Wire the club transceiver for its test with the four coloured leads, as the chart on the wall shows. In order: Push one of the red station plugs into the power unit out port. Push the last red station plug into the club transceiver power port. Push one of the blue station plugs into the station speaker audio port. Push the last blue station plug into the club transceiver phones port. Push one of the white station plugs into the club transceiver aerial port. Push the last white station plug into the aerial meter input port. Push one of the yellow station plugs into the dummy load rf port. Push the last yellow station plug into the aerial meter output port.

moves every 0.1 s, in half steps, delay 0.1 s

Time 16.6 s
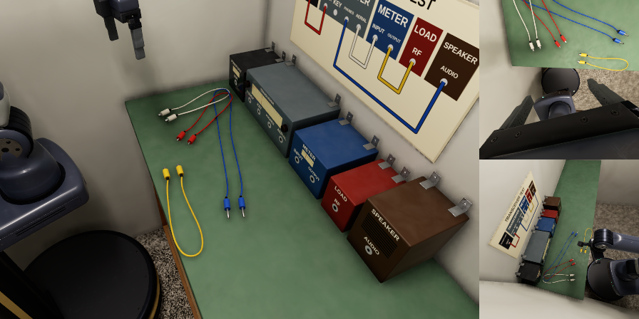C545 R439593437501600500570499428110e365541397

hold
B500496495
B499485482
R503500496 B497471465
B495459450
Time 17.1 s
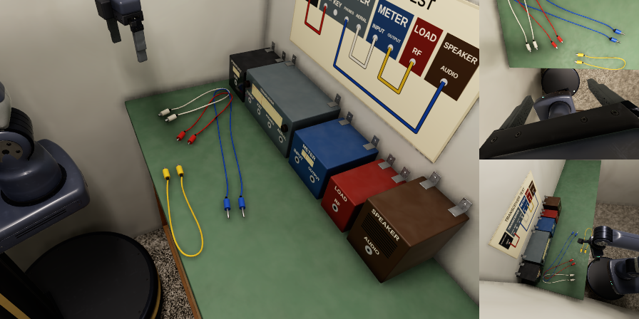C545 R443593431501600500567499426110e367541395

B494451440
B493448435
B493449435
B494453441
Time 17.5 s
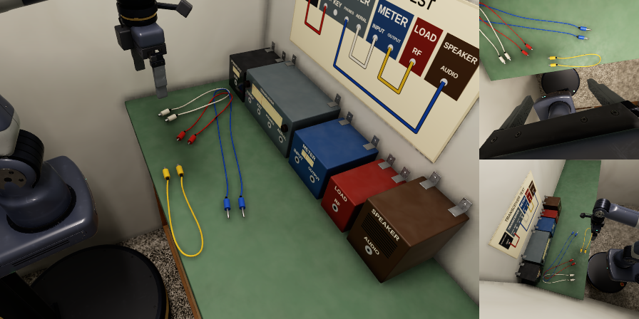C545 R462594397501600500553499415110e379541377

B496461452
B497474468
B499489485
hold
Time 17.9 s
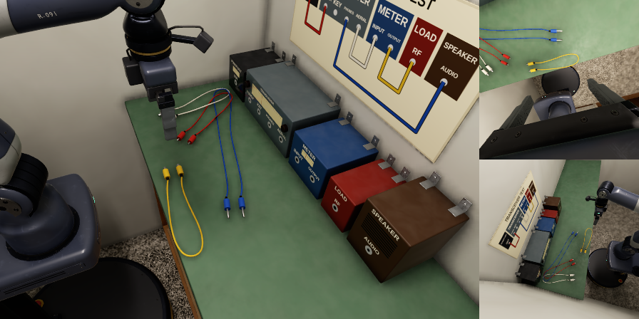C545 R471594371501600500542500409110e387541360

hold
hold
hold
E507501
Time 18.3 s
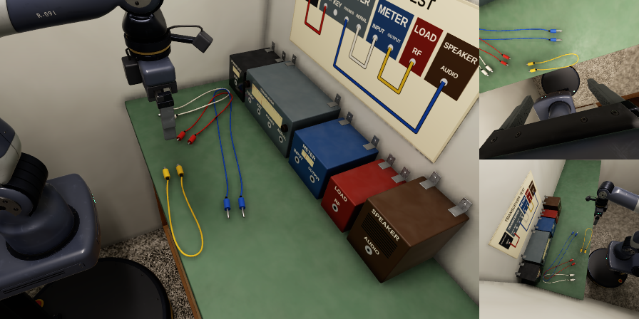C545 R471593372501600500542499409110e388541360

E529503
E559506
E582509
E587510
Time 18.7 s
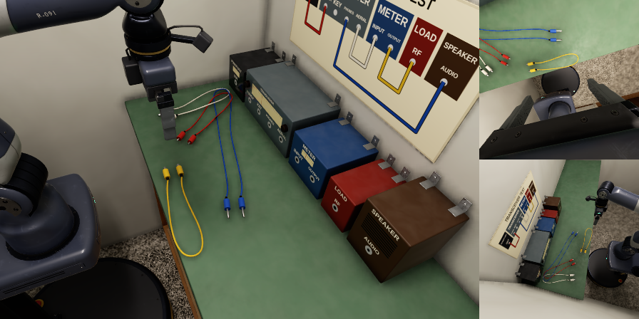C545 R471593372501600500542499409110e388541360

E568508
hold
hold
hold
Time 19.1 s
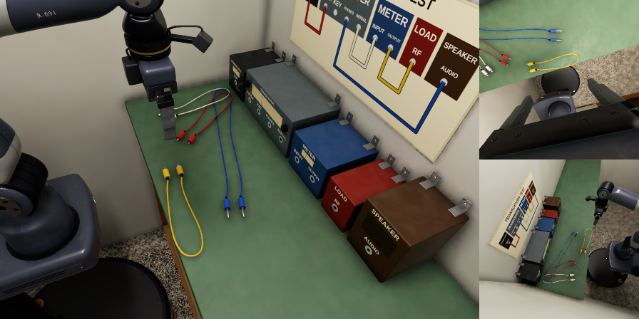C545 R471593372501600500542499409110e388541360

hold
hold
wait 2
R500506508501508498460
R499514520503516497460
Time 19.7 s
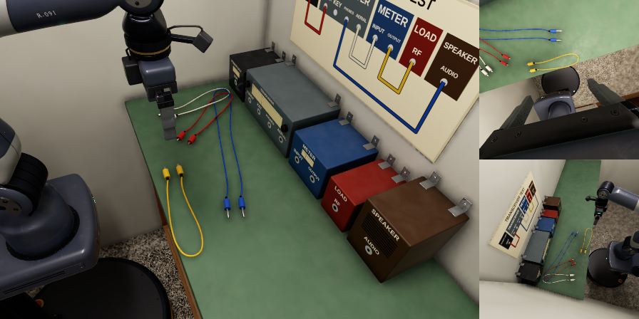C545 R471594372501600500541499409110e388541360

R496528538504530493460
R495540557503544488460
R494548569502554486460
R494554577500562484460
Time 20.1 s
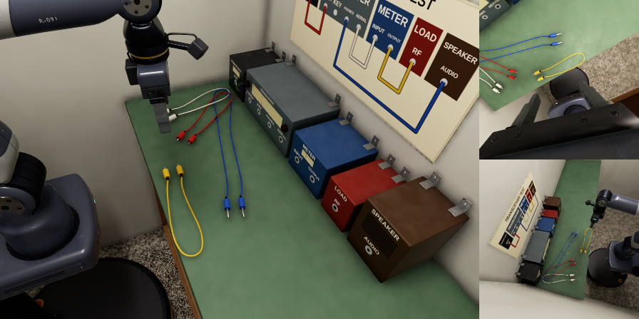C545 R470601382508600501516499401075e385541359

R496554578498562483461
R496556578498562485500
R494556577496562484500
R494556577494564484500
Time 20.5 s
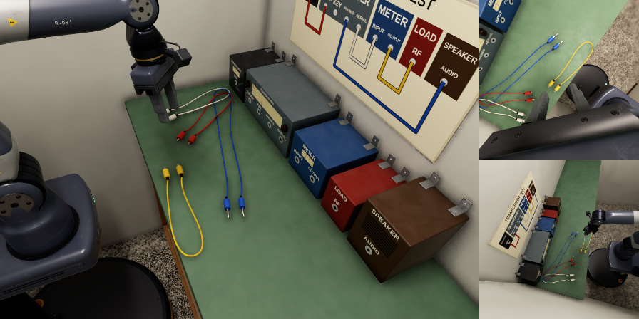C545 R469613399518598493469499405039e388541358

R495556579494564484500
R496556578492562485500
R494556575489562489500
R494558577489564489500
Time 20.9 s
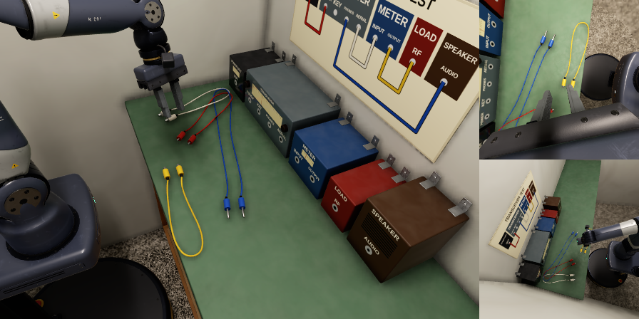C545 R468625416522595477429499429032e399542369

R494556577488564491500
R493556579486564492500
R494556577485564494500
R492558575485562496500
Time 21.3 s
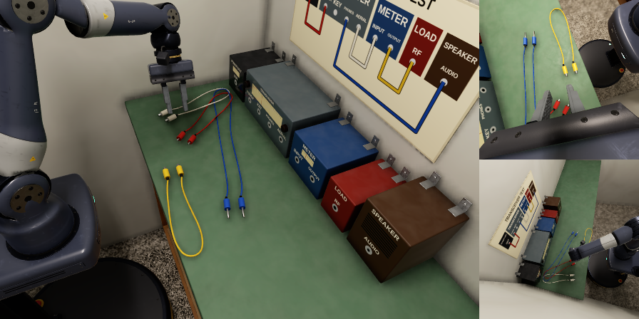C545 R466637434512590458404499470032e413550392

R493562571486558496500
R493568564488554499500
R493568550489544501500
R496562532494530500500
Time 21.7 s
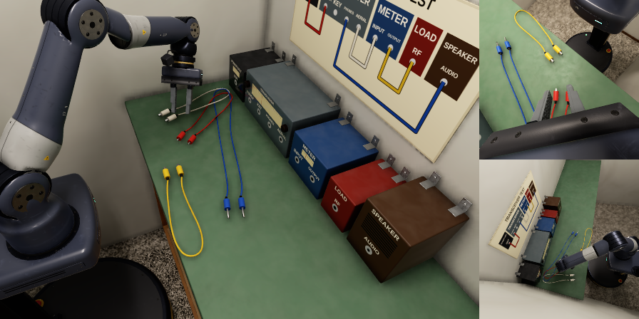C545 R465651449493585448401500512032e425566413

R498542514498514499500
R499522502500504500500
hold
hold
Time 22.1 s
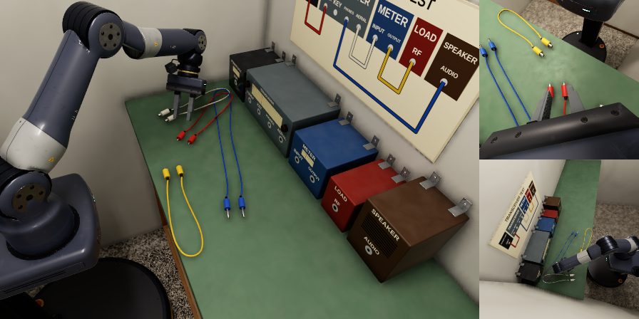C545 R465660453488584446403500522032e430575420

R499498498
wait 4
R499498496
hold
hold
